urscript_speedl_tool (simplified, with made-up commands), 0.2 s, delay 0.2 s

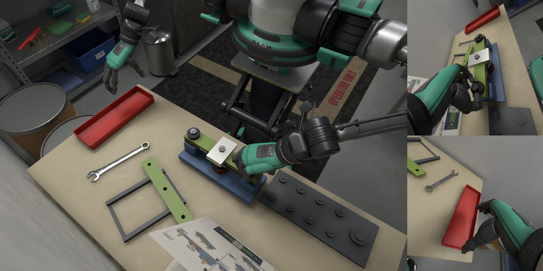R -276 586 669, 1 100 -1, -74 1 -67, 96, tips 15 -12 123, 21 106 124, 4 106 125, -13 107 122, -28 104 102. L 112 589 322, 1 100 0, 97 -1 -23, 16, tips 17 -25 107, 17 -69 108, 6 -43 74, -10 -40 66, -22 -39 59. Base. Camera 1542, -2 80 60, 100 3 0

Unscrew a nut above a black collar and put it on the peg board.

right: speedl(in_tool([0.000, 0.000, 0.000, 0.00, 0.00, 0.00]), a=5)
right: rq_move(0)
right: set_thumb([0.000, 0.000, 0.000])
right: set_index([0.000, 0.000, 0.000])
right: set_middle([0.000, 0.000, 0.000])
right: set_ring([0.000, 0.000, 0.000])
right: set_little([0.000, 0.000, 0.000])
left: speedl(in_tool([0.002, -0.007, -0.004, -0.03, -0.01, 2.10]), a=5)
left: rq_move(211)
left: set_thumb([0.000, 0.000, 0.000])
left: set_index([-0.003, 0.006, -0.002])
left: set_middle([0.000, 0.000, 0.000])
left: set_ring([0.000, 0.000, 0.000])
left: set_little([0.000, 0.000, 0.000])
set_base([0.000, 0.000, 0.00])
